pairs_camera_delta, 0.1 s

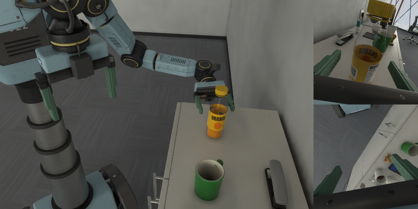R -144 -5 512, 1 80 60, 82 -35 46, 110. L 215 15 923, 11 74 -67, -99 8 -8, 104. Camera 674, -1 -80 -60

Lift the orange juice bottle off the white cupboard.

R: position x=+0 y=+0 z=+0 | L: position x=+2 y=+22 z=-13 rotation rx=+0.1 ry=-0.1 rz=-0.1
